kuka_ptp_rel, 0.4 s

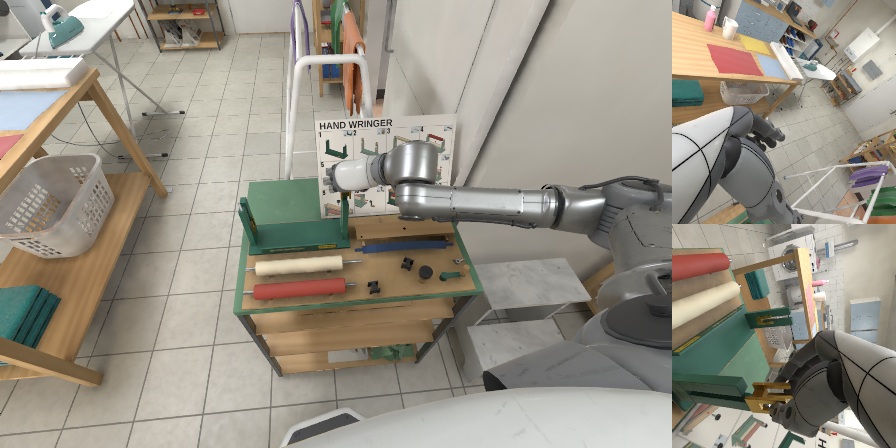R joints 35 61 -57 120 27 -36 -13, 638 -205 226, 66 -11 -74, 19 98 2, 17, tips 16 36 133, 25 69 135, 7 69 135, -11 66 131. L joints 64 82 -22 120 -108 80 -41, 591 238 644, 61 -69 -39, -58 -72 37, 104, tips 9 10 133, 25 -112 135, 6 -113 135, -11 -113 131. Torso joints 884. Base. Head -17 52. Camera 128 -22 756, 59 -18 -79, -29 -96 0

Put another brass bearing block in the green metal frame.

R: PTP_REL {A1 -0.98, A2 -0.04, A3 -0.59, A4 -2.09, A5 1.86, A6 4.67, A7 -1.64}
R: GRIP(2.4)
R: SET_thumb({thumb_x -1.1, thumb_y -0.3, thumb_z 1.1})
